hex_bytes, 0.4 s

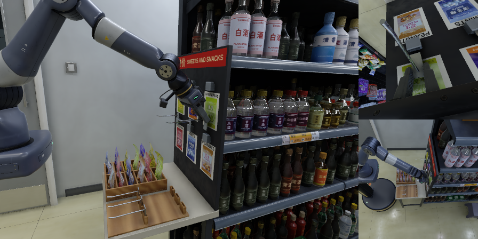R 95 146 676, 59 77 24, -38 0 92, 21. Camera 1203, 1 22 98, 100 -3 0

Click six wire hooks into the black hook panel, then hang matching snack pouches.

84580A8D87F97E8805E40
